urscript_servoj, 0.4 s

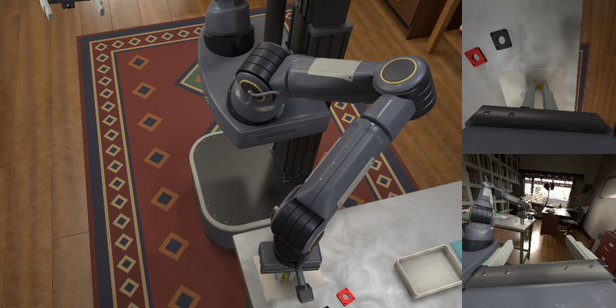R joints 10 36 7 88 57 89 45, 469 -58 243, -21 97 -7, 95 22 21, 110. L joints -48 -48 -91 98 115 -73 46, 139 619 14, -1 0 -100, 98 -18 0, 14. Torso joints 427. Camera 324 890 859, -15 -57 -81, -97 25 0
servoj([0.1751, 0.6323, 0.1158, 1.5397, 1.0021, 1.5465, 0.7931]) # right
rq_move(0) # right
servoj([-0.8354, -0.8356, -1.5864, 1.7036, 2.0106, -1.2721, 0.7979]) # left
rq_move(221) # left
set_torso([0.427])

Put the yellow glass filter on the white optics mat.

servoj([-0.8368, -0.8355, -1.5851, 1.7033, 2.0107, -1.2749, 0.7908]) # left
rq_move(201) # left
